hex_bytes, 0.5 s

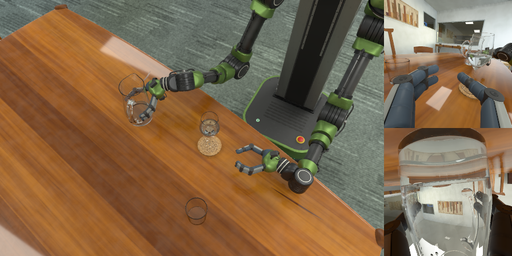R -283 1235 852, -75 24 -62, 63 -1 -77, 107, tips 0 -63 145, 12 63 147, -12 59 147. L 133 1229 605, -99 -7 9, 9 0 100, 35, tips 0 27 145, 12 -26 147, -12 -26 146. Camera 2092, -3 86 52, 100 4 0

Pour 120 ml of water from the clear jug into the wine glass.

8F57639588C181380D452800800800800800800800800800800800800800800800B77800800800800800800800800800
